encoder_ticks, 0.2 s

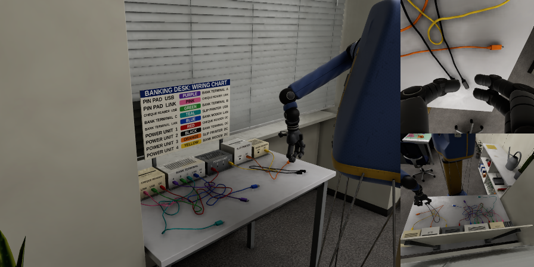R joints 82 85 -116 121 -71 -20 -133, 391 -600 70, -12 -12 -98, -21 -97 15, 25, tips 0 -25 159, 15 23 160, -15 23 160. Torso joints 858. Camera 118 1081 721, 44 -85 -29, -89 -45 -2
2981,3016,727,3425,1245,1822,540,25,0,-25,159,15,23,160,-15,23,160,858

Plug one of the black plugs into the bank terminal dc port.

2957,3016,722,3468,1257,1748,388,26,0,-25,159,15,23,160,-15,23,160,858
